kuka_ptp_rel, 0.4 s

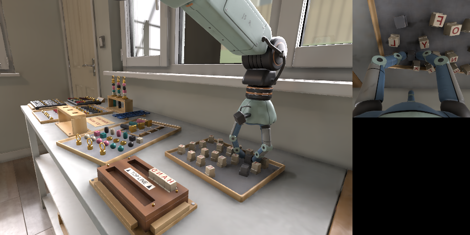R joints 10 60 45 2 65 -71, 649 -118 789, 1 0 -100, 50 87 0, 87, tips 0 -21 147, 18 10 147, -97 56 127. Torso joints 212. Base. Camera 183 -297 1003, 69 68 -25, 71 -71 2

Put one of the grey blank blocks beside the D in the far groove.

PTP_REL {A1 -0.01, A2 0.05, A3 0.00, A4 0.00, A5 -0.05, A6 0.00}
GRIP(81.1)
SET_thumb({thumb_x 0.0, thumb_y 4.1, thumb_z -0.1})
SET_index({index_x -2.8, index_y -1.3, index_z 0.0})
